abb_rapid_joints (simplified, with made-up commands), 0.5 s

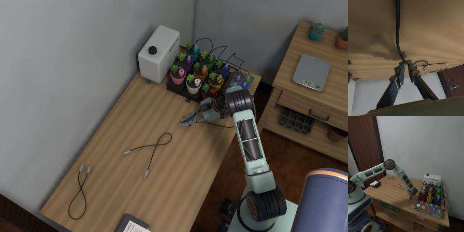R joints 47 64 -16 88 77 68 29, 485 -330 38, 62 45 -64, -61 79 -2, 12. Torso joints 400. Base. Camera 179 416 1511, 22 -44 -87, -89 -46 0
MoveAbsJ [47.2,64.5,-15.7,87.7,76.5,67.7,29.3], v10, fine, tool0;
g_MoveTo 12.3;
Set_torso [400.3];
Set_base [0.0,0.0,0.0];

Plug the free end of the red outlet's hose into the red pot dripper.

MoveAbsJ [40.3,43.1,-25.1,96.9,67.0,62.7,26.0], v300, fine, tool0;
g_MoveTo 0.0;
Set_torso [399.4];
